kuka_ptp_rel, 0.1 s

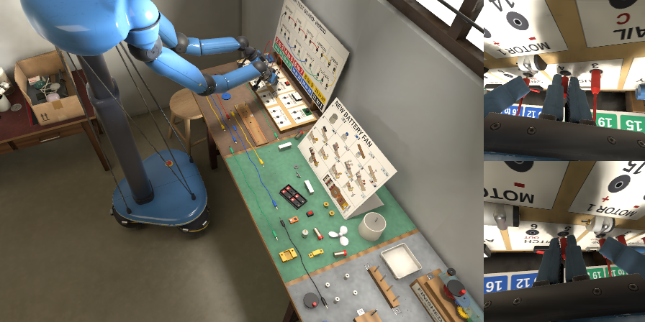R joints -17 30 53 10 -44 -16, 712 2 55, 57 30 -76, -46 89 0, 10. L joints -7 27 60 18 -49 -28, 712 83 55, 57 -31 -76, 47 88 0, 10. Torso joints 729. Base. Camera -24 -1325 1339, 23 56 -80, 93 -38 0

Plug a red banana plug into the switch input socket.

R: PTP_REL {A1 -0.04, A2 0.52, A3 -2.02, A4 0.27, A5 1.41, A6 -0.33}
R: GRIP(0.4)
L: PTP_REL {A1 0.01, A2 0.68, A3 -1.94, A4 -0.01, A5 0.52, A6 -0.21}
L: GRIP(0.3)
